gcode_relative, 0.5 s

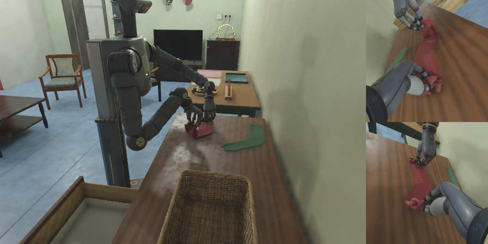R 363 -29 880, -4 -5 -100, 76 65 -6, 1, tips 16 36 126, 22 51 126, 4 53 126, -12 47 122, -27 49 109. L 450 177 817, 1 -3 -100, 2 100 -3, 4, tips 15 -35 125, 21 -54 125, 4 -54 125, -13 -48 122, -28 -50 109. Base. Camera 376 -1182 1445, -5 90 -43, 100 6 0

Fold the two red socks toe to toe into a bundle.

T1 G91 G1 X47.1 Y48.3 Z-8.5 A-4.1 B4.9 C12.4 S0.0
T2 G91 G1 X0.0 Y0.0 Z0.0 A0.0 B0.0 C0.0 S0.0
